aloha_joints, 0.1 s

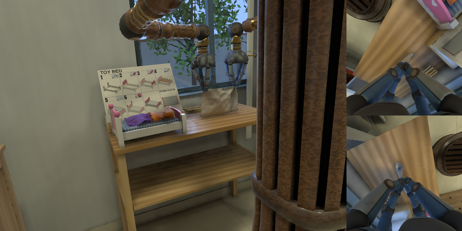R joints 55 92 -103 104 88 -77 -64, 671 -308 946, 1 0 -100, -40 92 0, 1, tips 0 -7 180, 10 1 183, 0 13 182, -12 -1 179. L joints 11 82 -92 86 82 -87 -21, 676 -106 945, 0 0 -100, 11 99 0, 0, tips 0 6 182, 9 -3 183, 0 -12 177, -10 -3 181. Torso joints 343. Base. Camera -446 514 1144, 90 -34 -26, -37 -92 -8
[0.192, 1.433, -1.611, 1.494, 1.428, -1.514, -0.370, 0.00, 0.000, 0.006, 0.182, 0.009, -0.003, 0.183, 0.000, -0.012, 0.177, -0.010, -0.003, 0.181, 0.962, 1.600, -1.793, 1.823, 1.535, -1.340, -1.119, 0.00, 0.000, -0.007, 0.180, 0.010, 0.001, 0.183, 0.000, 0.013, 0.182, -0.012, -0.001, 0.179, 0.343, 0.000, 0.000, 0.000]

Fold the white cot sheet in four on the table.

[0.205, 1.467, -1.596, 1.536, 1.466, -1.535, -0.310, 0.00, 0.000, -0.021, 0.165, -0.030, 0.000, 0.158, 0.000, 0.014, 0.159, 0.023, 0.000, 0.156, 0.977, 1.637, -1.767, 1.854, 1.579, -1.364, -1.051, 0.00, 0.000, 0.016, 0.164, -0.029, 0.000, 0.158, 0.000, -0.024, 0.156, 0.018, 0.000, 0.158, 0.343, 0.000, 0.000, 0.000]
